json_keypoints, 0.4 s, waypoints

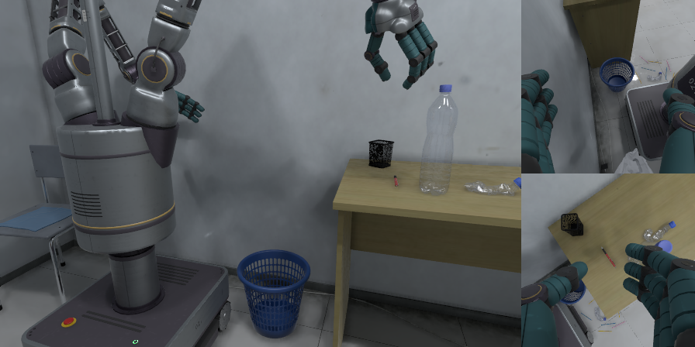R 245 -918 1120, 44 -24 -87, -56 -82 -6, 68, tips 0 -53 232, 37 43 234, 0 43 234, -37 43 234. L 458 25 952, -8 -78 -62, -98 17 -9, 202, tips 0 120 232, 37 -117 234, 0 -117 234, -37 -117 234. Camera -897 -863 1106, 91 33 -27, 33 -94 -3
{"right": {"points": [192.5, -889.8, 1224.3, 270.2, -882.0, 1123.1, 220.7, -954.4, 1117.7], "thumb": [0.0, -53.4, 232.0], "index": [36.8, 42.8, 234.5], "middle": [0.0, 42.8, 234.5], "ring": [-36.8, 42.8, 234.5]}, "left": {"points": [467.9, 118.4, 1026.6, 349.3, 44.4, 942.0, 566.9, 6.1, 961.2], "thumb": [0.0, 119.6, 231.8], "index": [36.8, -116.9, 234.5], "middle": [0.0, -116.9, 234.5], "ring": [-36.8, -116.9, 234.5]}}

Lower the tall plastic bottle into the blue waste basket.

{"right": {"points": [177.0, -949.0, 1251.4, 242.4, -962.0, 1144.7, 186.4, -1012.7, 1143.3], "thumb": [0.0, -42.5, 230.8], "index": [36.9, 40.1, 234.3], "middle": [0.0, 40.0, 234.3], "ring": [-36.9, 40.0, 234.3]}, "left": {"points": [467.9, 118.1, 1026.4, 349.4, 44.1, 941.8, 566.9, 5.7, 961.2]}}
